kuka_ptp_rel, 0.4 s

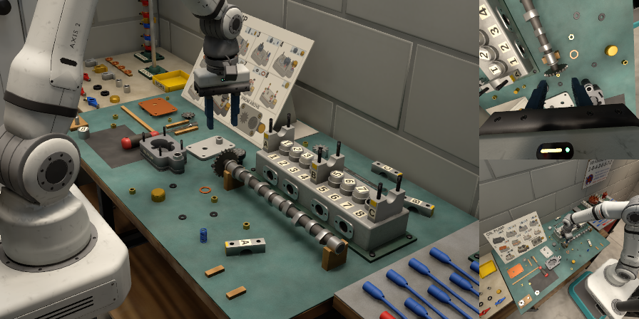R joints -17 20 116 0 44 -57, 499 130 157, 1 0 -100, -96 27 -1, 44. Torso joints 483. Base. Camera -135 -857 709, 50 72 -48, 83 -56 1

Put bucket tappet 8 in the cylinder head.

PTP_REL {A1 -13.47, A2 0.94, A3 0.59, A4 -0.35, A5 -1.44, A6 18.72}
